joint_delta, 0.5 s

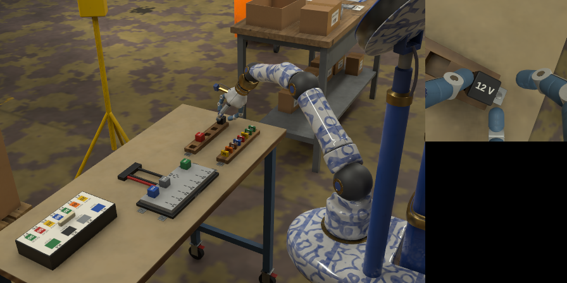R joints 35 49 2 59 23 46 44, 691 -338 48, 55 -1 -83, -1 -100 0, 48, tips 0 -34 146, 27 16 146, -26 16 147. Torso joints 422. Base. Camera -268 1288 1023, 46 -73 -50, -86 -51 -3

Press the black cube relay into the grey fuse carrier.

R500502501503501495498491t500499500i495497500m508496500
